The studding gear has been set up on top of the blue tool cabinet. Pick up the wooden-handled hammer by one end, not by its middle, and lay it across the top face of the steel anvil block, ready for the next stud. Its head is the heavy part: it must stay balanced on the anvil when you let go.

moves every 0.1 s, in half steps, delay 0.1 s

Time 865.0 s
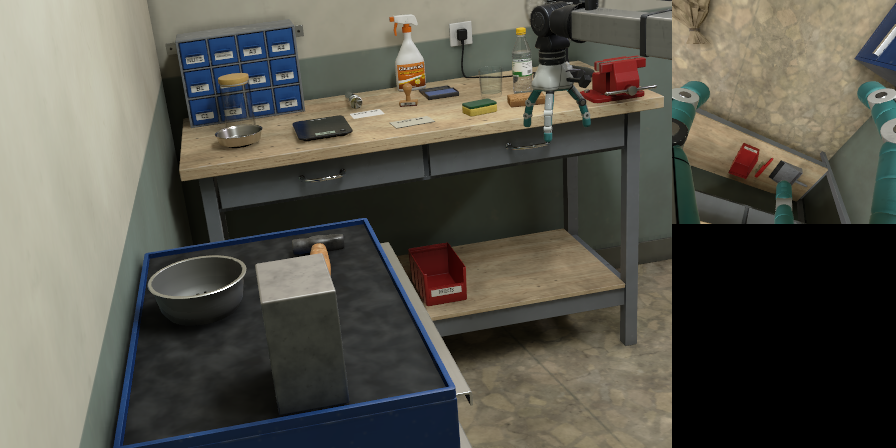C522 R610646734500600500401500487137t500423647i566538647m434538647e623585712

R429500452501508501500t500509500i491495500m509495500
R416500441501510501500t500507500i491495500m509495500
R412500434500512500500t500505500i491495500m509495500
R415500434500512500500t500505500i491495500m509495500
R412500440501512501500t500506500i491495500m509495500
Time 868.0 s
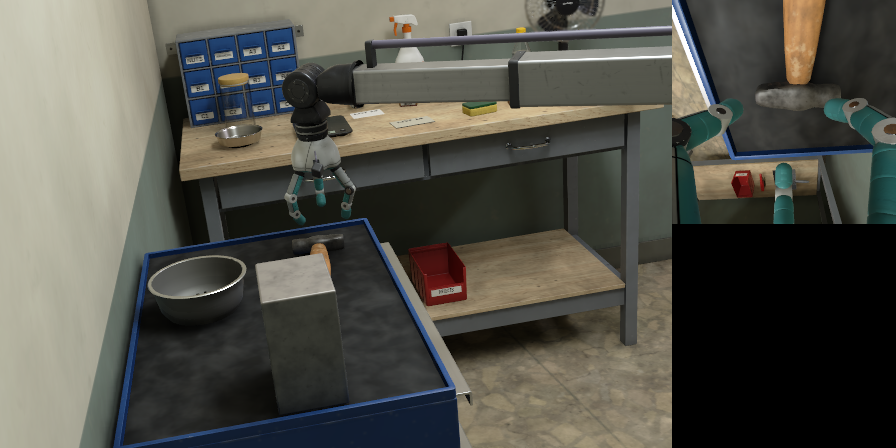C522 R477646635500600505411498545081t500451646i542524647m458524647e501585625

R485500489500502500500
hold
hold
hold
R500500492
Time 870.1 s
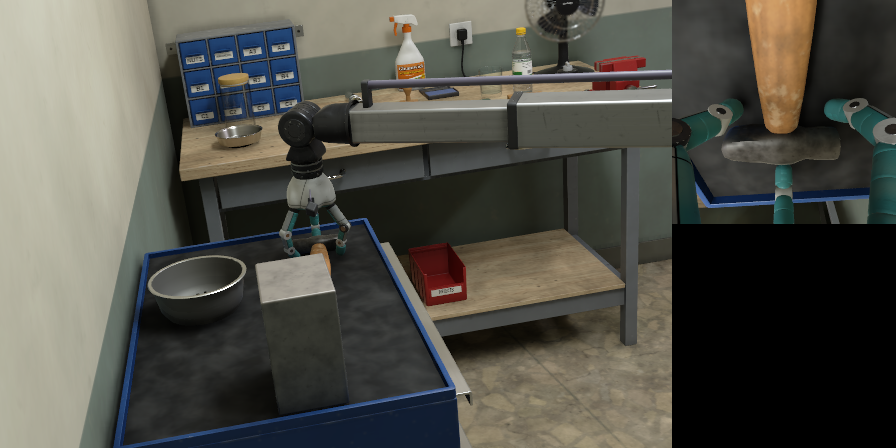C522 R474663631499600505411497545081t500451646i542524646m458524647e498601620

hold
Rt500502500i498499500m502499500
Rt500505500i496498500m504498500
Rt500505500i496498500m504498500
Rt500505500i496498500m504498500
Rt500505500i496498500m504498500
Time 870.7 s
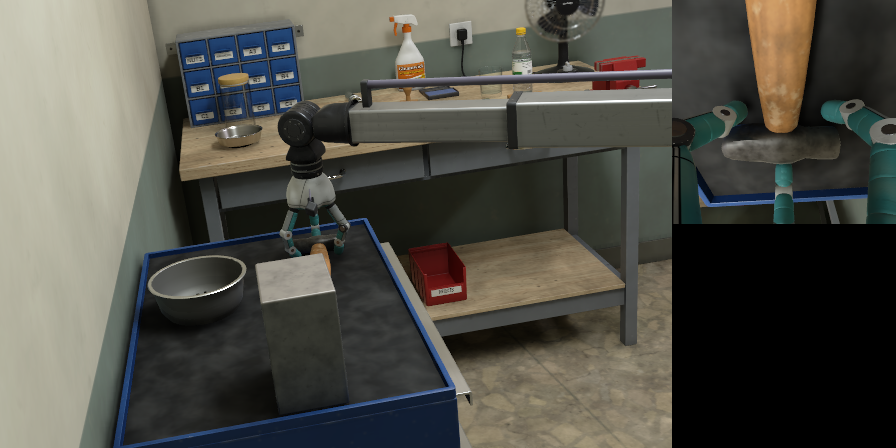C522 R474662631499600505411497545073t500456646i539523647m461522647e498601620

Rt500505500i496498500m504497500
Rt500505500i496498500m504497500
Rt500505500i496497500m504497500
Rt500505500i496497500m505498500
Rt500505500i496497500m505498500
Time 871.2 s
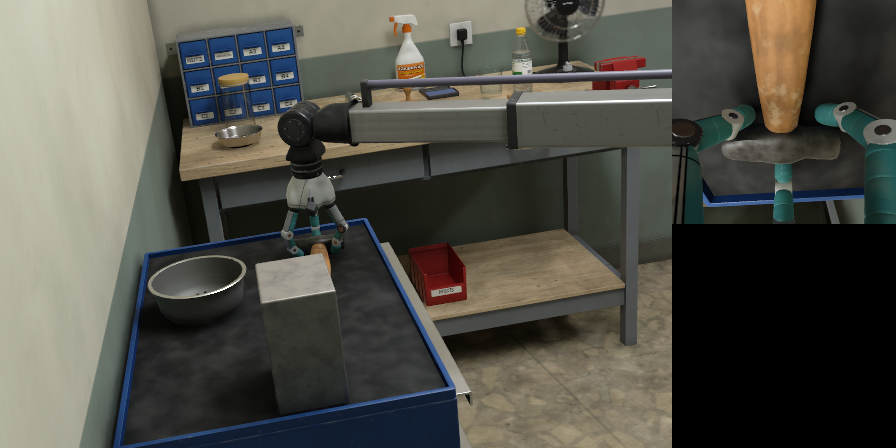C522 R474662631499600505411497545060t500463647i534519647m467519647e498601620

Rt500505500i496498500m505498500
Rt500505500i495498500m505497500
Rt500505500i496498500m504497500
Rt500505500i496498500m504497500
Rt500505500i496497500m505497500
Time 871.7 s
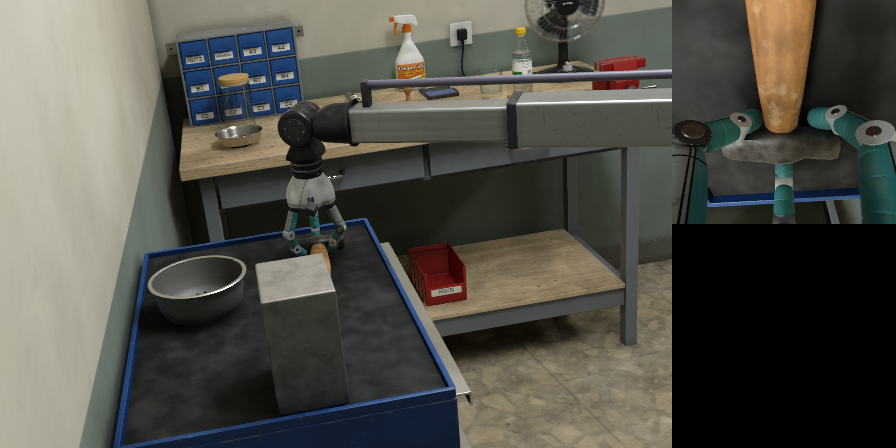C522 R474662631499600505411497545045t500471647i528516647m473515647e498601620

Rt500499500i496497500m501500500
Ri496497500
Ri496498500
Ri495498500
Ri495498500
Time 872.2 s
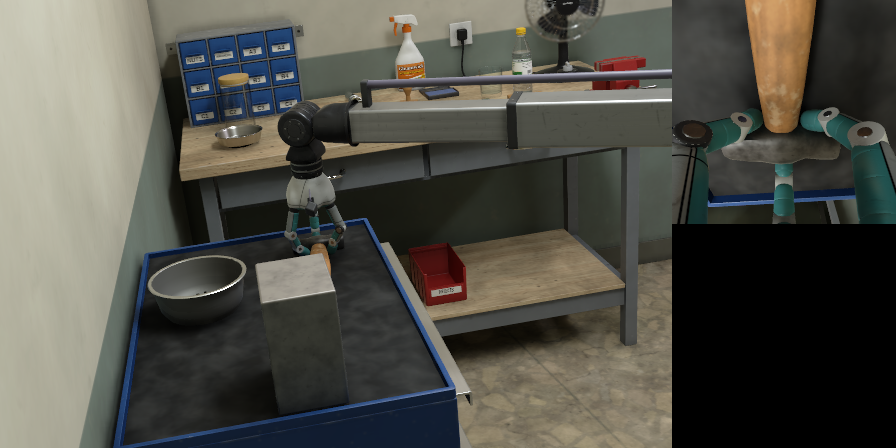C522 R474662631499600505411497546041t500470647i523512647m474515647e498601620

Ri495498500
Ri494497500
Rt500509498i489494495m512493496
Rt500520492i475487485m526485487
Rt500527486i467482474m535480477
Rt500520490i472488482m530483482
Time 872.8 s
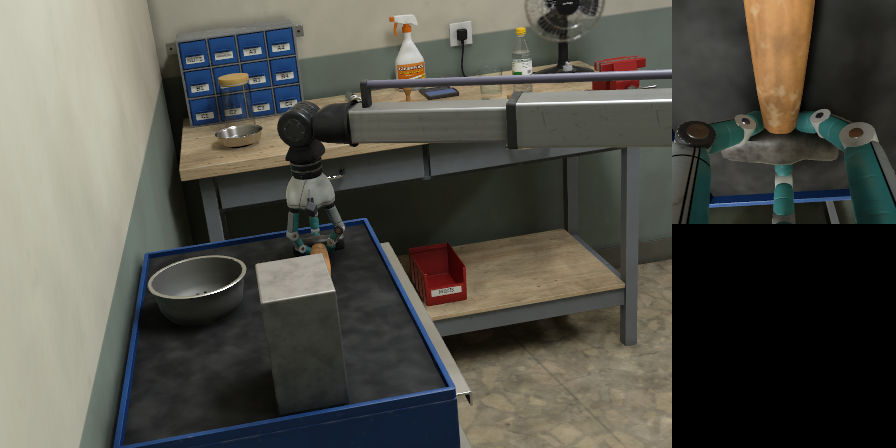C522 R473663631499600505411497545033t500475646i518507646m475514647e498601620

Rt500518492i475490485m529484484
Rt500517492
Ri475491485m528484484
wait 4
Ri474492485
R503498497
hold
hold
Ri474493485
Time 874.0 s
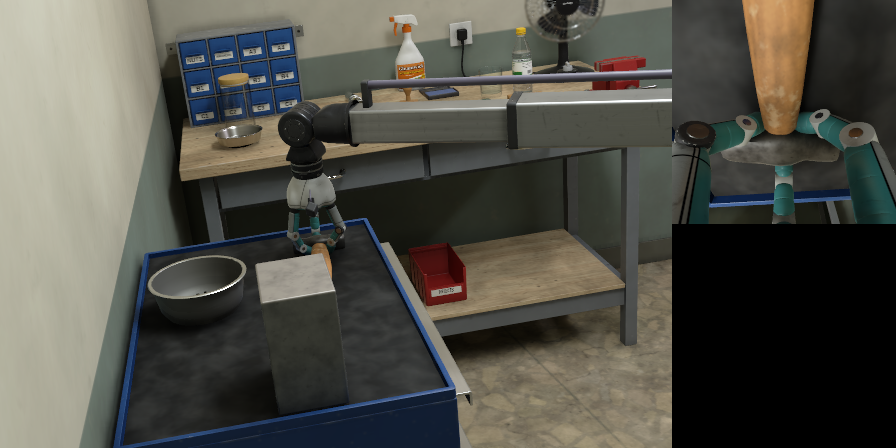C522 R474663631499600506411497545032t500475645i518507645m475514646e498601620

hold
R501496501
R501488501e499488501
R501476501i473494485e499476501
R501464499e499466501
R501450499t500519491i471492483m532482481e499460499
R501442499t500522489i468490480m535480478e499456499
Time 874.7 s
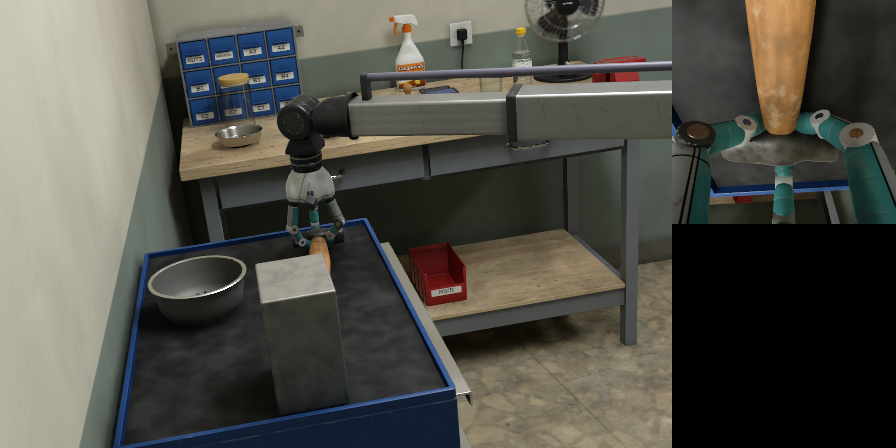C522 R474658631499600506411497545032t500476645i517508646m475514646e498597620

R501436499t500525487i465488476m538479474e499454501
R501438499i465488475m539479473e499456501
R500436500e499456501
R500438500m538479474e497456503
R503438500e500456503
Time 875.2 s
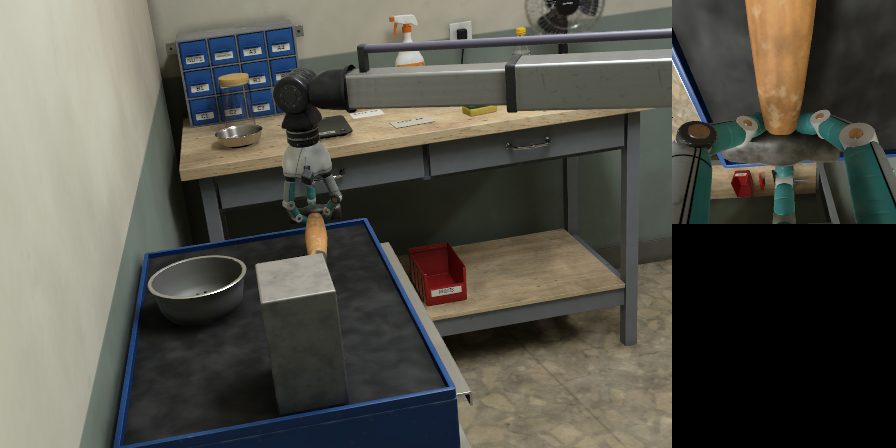C522 R474646631499600506411496545032t500476645i517508645m475515646e498584619

R503438500e500456503
R503436500e499456501
R500436500i464489476e497456503
R500438500e497456503
R501436499e499456501
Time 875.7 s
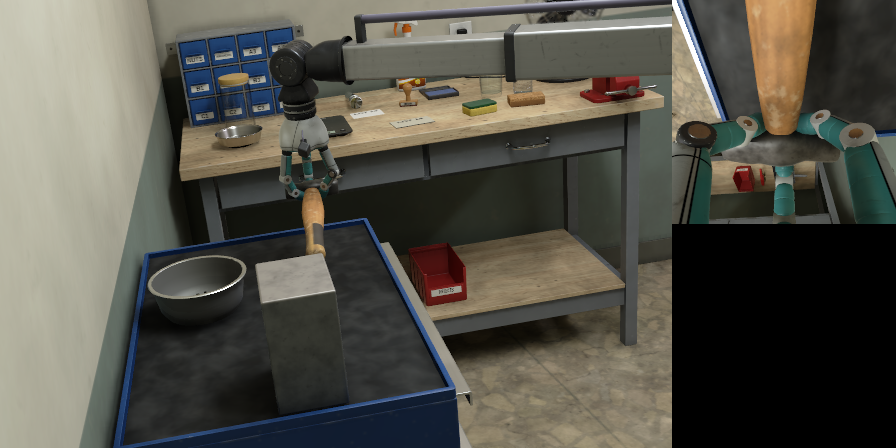C522 R474633631499600506411496545032t500476645i517508645m475515646e498572619

R501436499e499456501
R501438499e499456501
R500438500e497456503
R501440501e500456503
R503440500497500500500e500456503
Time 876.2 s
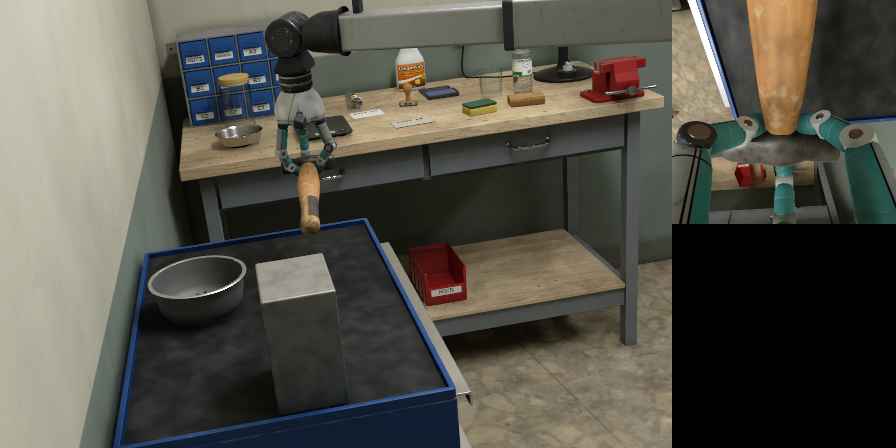C522 R474621631499600506411496545032t500477645i517508646m475515646e498559619

R503444500e500456503
R501454499e499458501
R500468500e497472503
Rt500523488i464490476e499490501
hold
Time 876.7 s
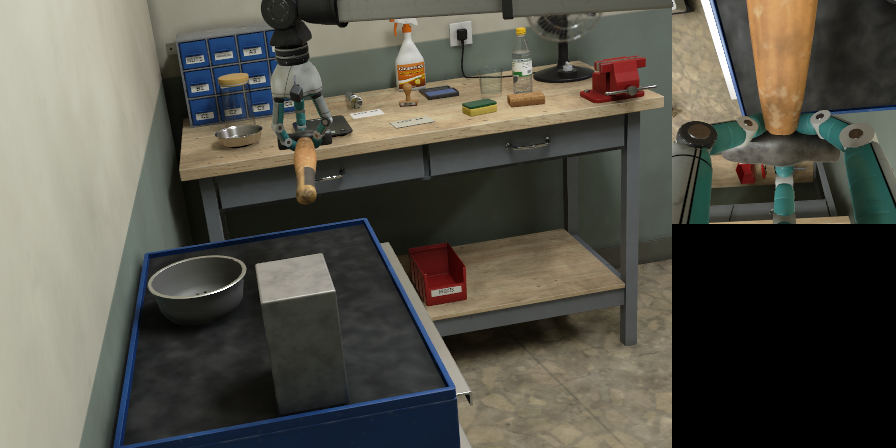C522 R474609631499600506411497545032t500477645i517508646m475515646e498548620

hold
R503498500
hold
R500498500
R500498489
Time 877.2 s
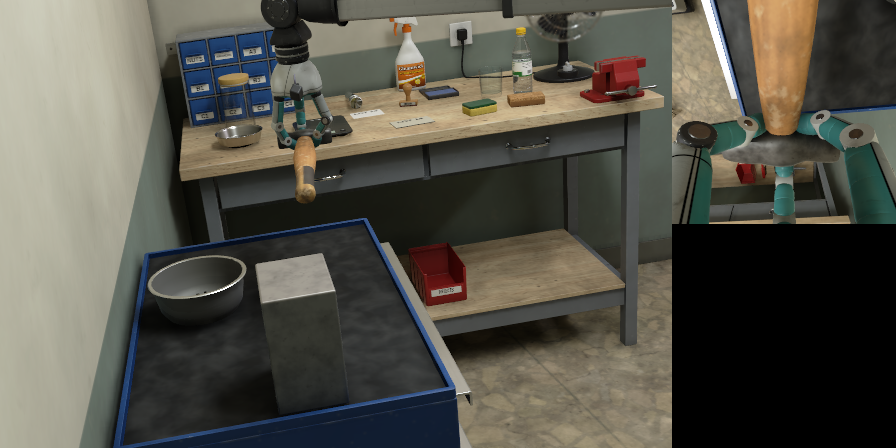C522 R474609631499600506411497545032t500477645i517509646m475515646e498548620

R500498473
R501496453
R503498435499498499500
R502498417
R497498402499498501500
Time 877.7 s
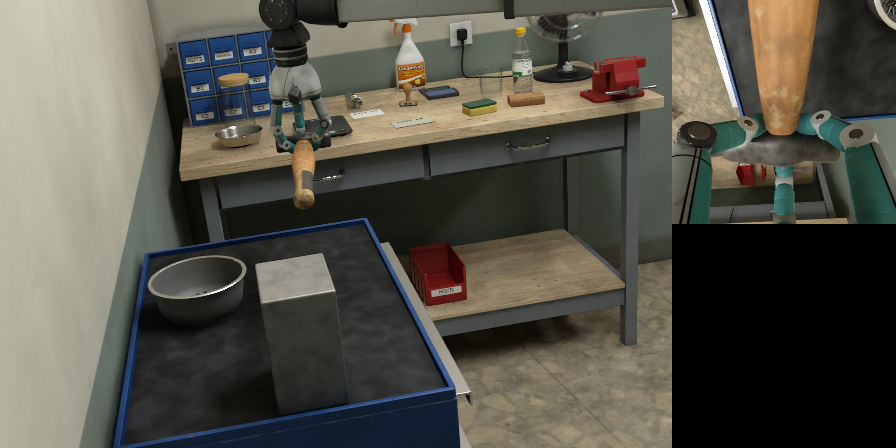C522 R474609622500600506411497545032t500477645i517509646m475515646e498548612

R496498395499496501500
R498498394t500522489i464491476m538479473
R502500395499498499500
R499500392497496500500
R499498392
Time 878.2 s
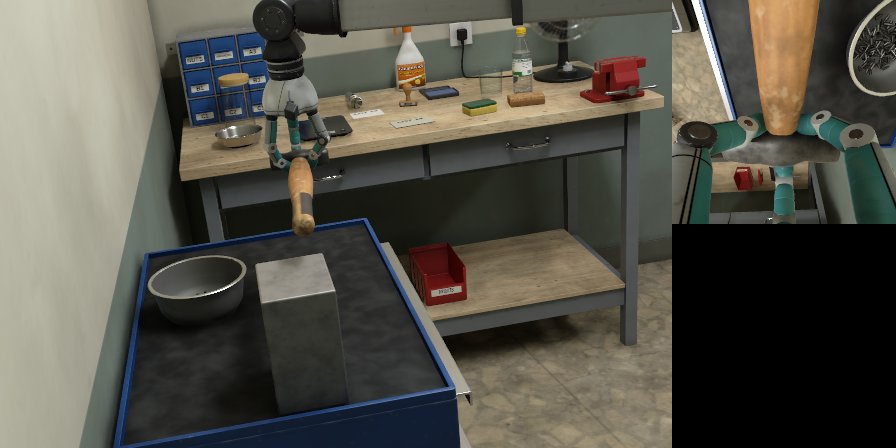C522 R473609595499600506410497543032t500477645i517509646m475515646e498548587

R499498392497498500500
R502498395499498499500
R502500395499496499500
R502500395
R496498395499498501500
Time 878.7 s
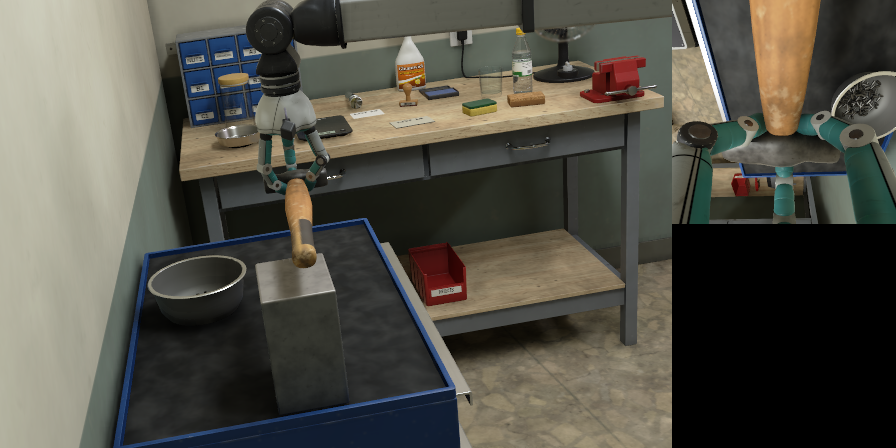C522 R473609566500600505408498540032t500477645i517509646m475515646e498548562

R496498395499496501500
R498498394
R502500395499498499500t500520489i464491476m539479472
R502500398499498499500
R500500405497496500500
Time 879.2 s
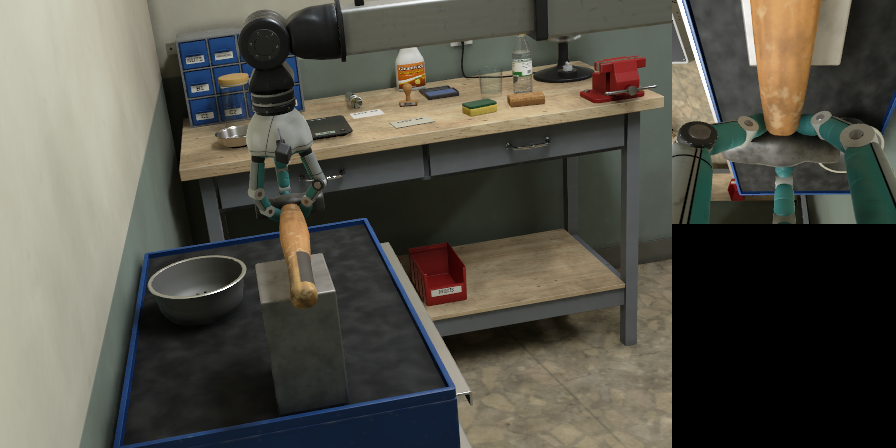C522 R472609538499600505408497538032t500477645i517509646m475515646e497548537

R499498419
R500498441
R500498459
R501498477
R500498492
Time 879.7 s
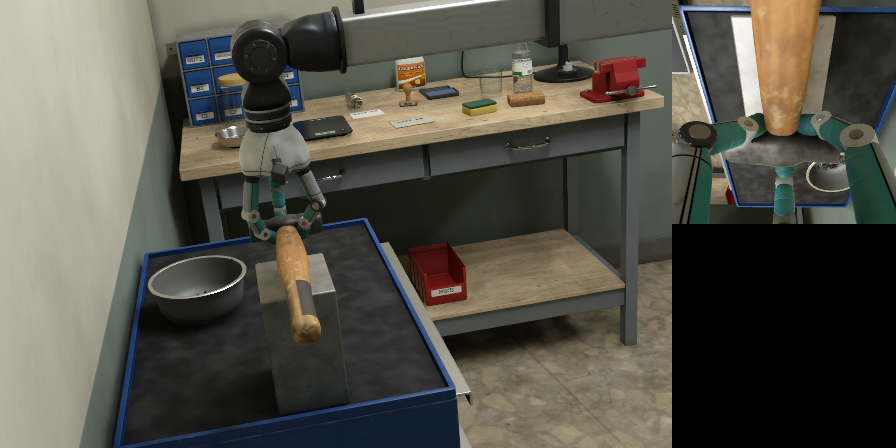C522 R472609519499600505407498536032t500477645i517509646m475515646e497548520

R501498499
hold
hold
R501506501e500510500
R501522501t500519490i464492476m540480472e500526500
R500538500e500538500
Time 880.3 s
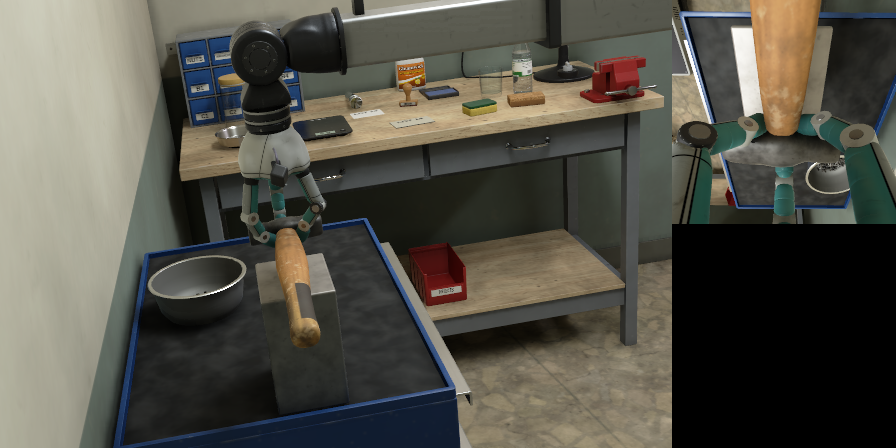C522 R472610518499600505407498536032t500477645i517509646m475515646e497548519

R501544499e500544500
R501538499e500542500
R503522500e500528500
Re500512500
hold
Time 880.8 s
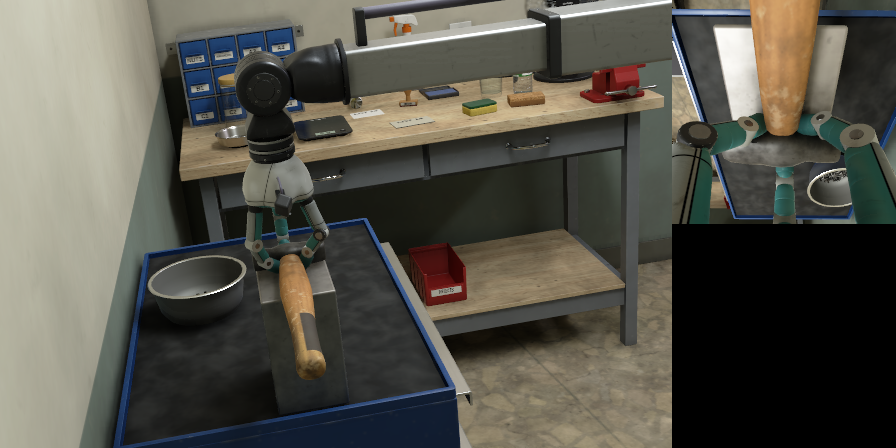C522 R472619518499600505407498536032t500477645i517509646m475516646e497558519

hold
hold
hold
Rt500482500i502504498m504499497
Rt500483500i508504498m487507501
Rt500483499i507505498m486509501
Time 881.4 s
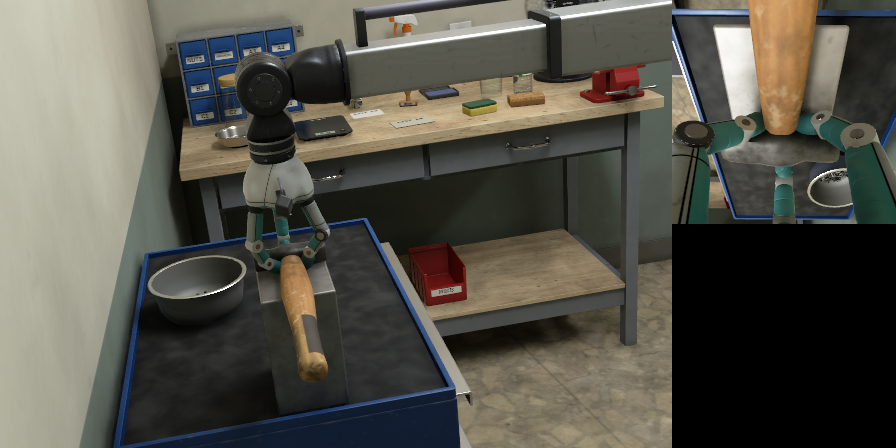C522 R472619518499600505407498536037t500471644i519509645m475515645e497558519

Rt500488500i507506498m484510502
R500504503501500501500t500497501i512508501m488507500
Rt500501502i513508502m496502499
Ri509505503m500499500
R500498500m502498500
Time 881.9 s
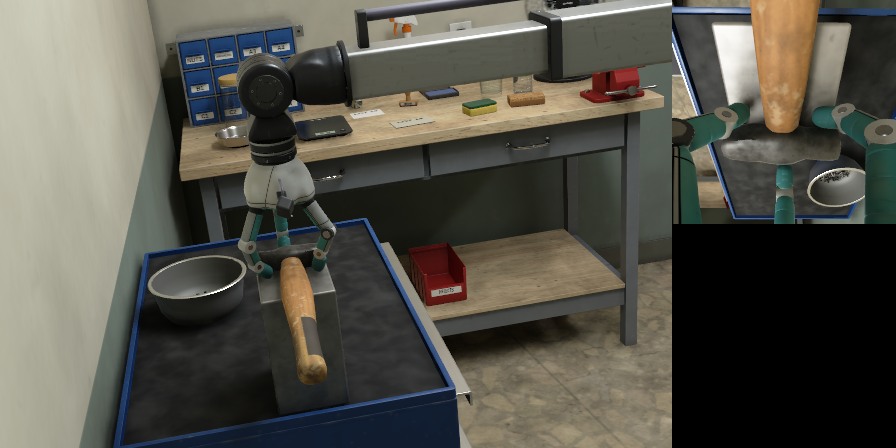C522 R472620518499600505407497536071t500458646i533520645m458526647e497558519

Rt500500501
Rm501499500
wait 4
R500490500e497490500
R500472500e497474500
R501456499e497460500
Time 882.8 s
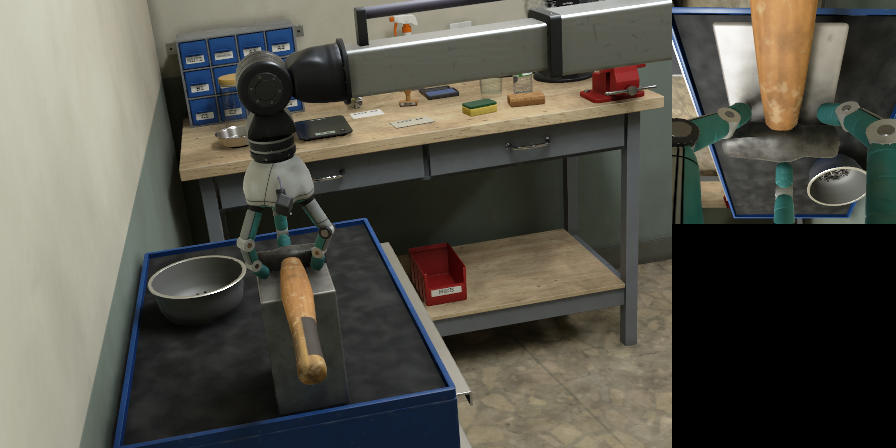C522 R472618518499600505407497536071t500459647i536521646m459524647e497557519

R503452500e497454500
R501460501e497460500
R500474500e497474500
hold
hold
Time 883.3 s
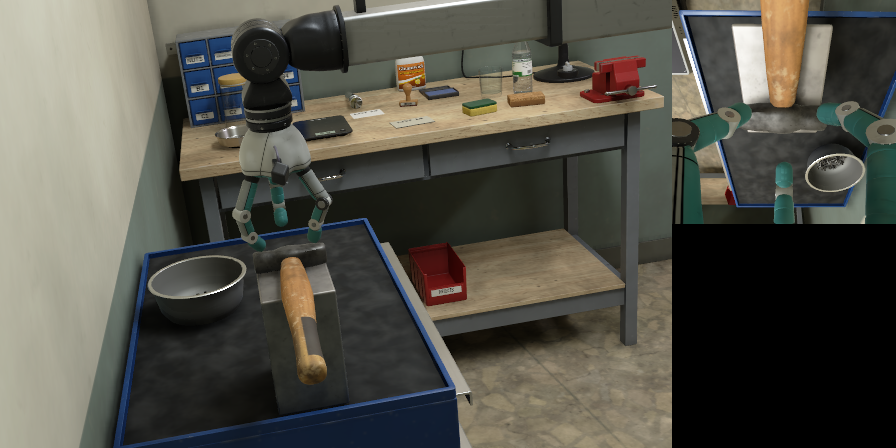C522 R472609518499600505407497536071t500459647i536521646m459524647e497547519

hold
hold
hold
R511500503t500495500i504502500m501499500
R530500503499500499500t500492500i507504500m498501500
R549500506t500489500i510505500m495503500
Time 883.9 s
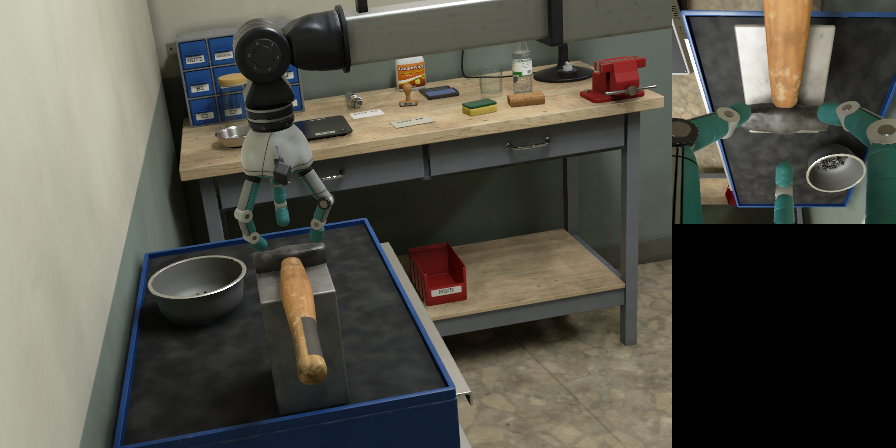C522 R473609518499600505407497536073t500456647i537522646m459524647e498547519

R562498511t500489500i510506500m492505500
R576500509497500500500t500489500i510506500m490505500
R589500511t500489500i510506500m490506500
R600500514499500499500t500489500i510506500m490506500
R604500513497500497500t500489500i510506500m490506500
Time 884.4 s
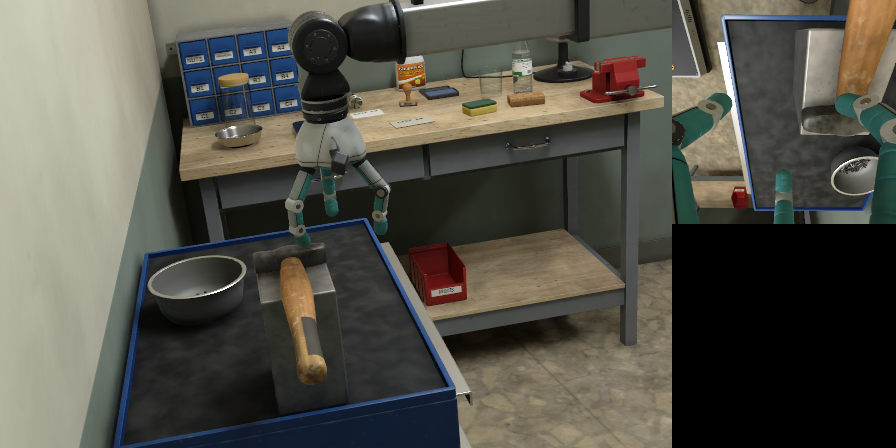C522 R493609521499600503407498536105t500439647i552530647m448530647e515547522

R599500510496500498500t500489500i510506500m490506500
R593500513t500489500i510506500m490506500
R581500515t500491500i510506500m490506499
R569500510499500499500t500492500i508504500m492504499
R552500507t500495500
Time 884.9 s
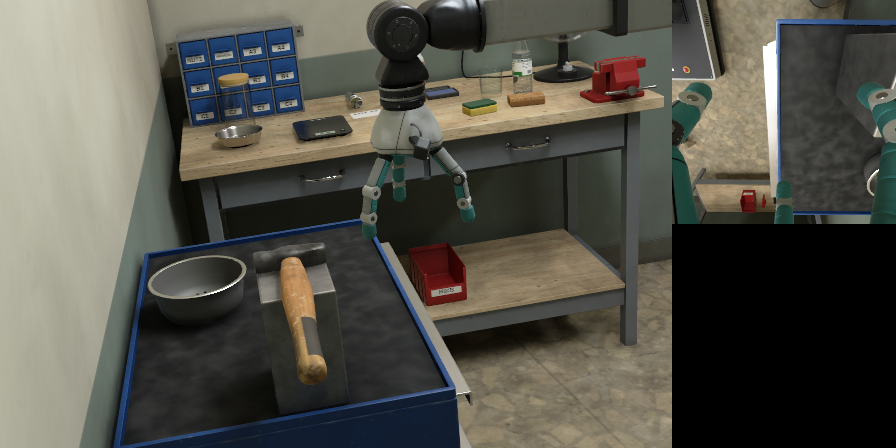C522 R517609524500600501407500536141t500422647i568540647m432540647e540547527

R538500503499500499500
R520500501t500499500
hold
hold
hold
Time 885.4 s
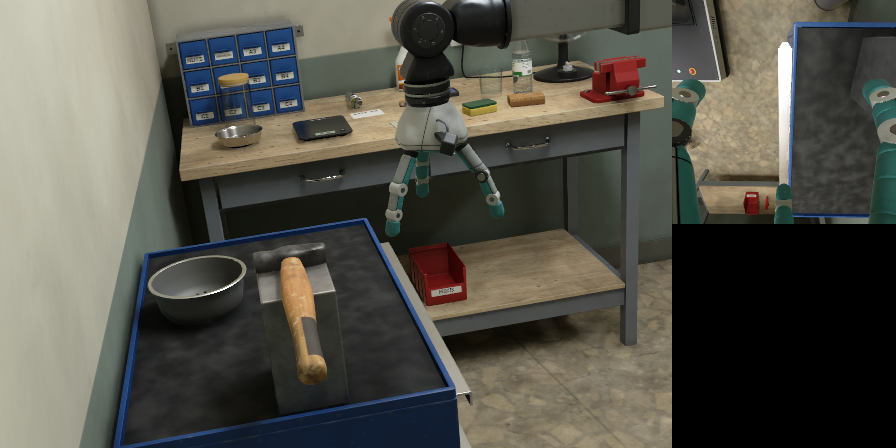C522 R524609525501600500407501536142t500418647i571541647m429541646e548547528

hold
hold
hold
hold
hold
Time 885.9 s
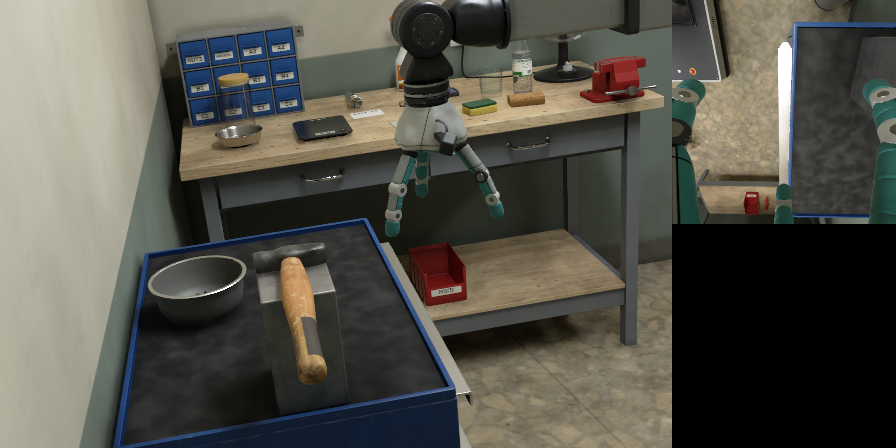C522 R524609525501600500407501536142t500418647i571541647m429541646e548547528

hold
hold
hold
hold
hold
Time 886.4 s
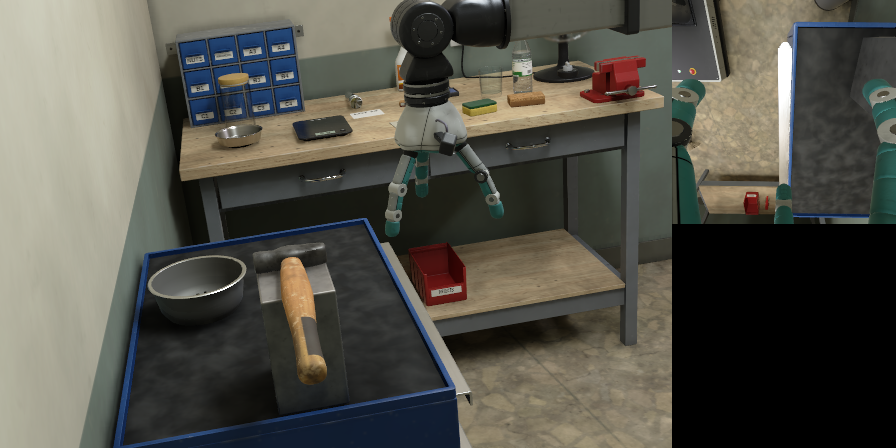C522 R524609525501600500407501536142t500418647i571541647m429541646e548547528

done
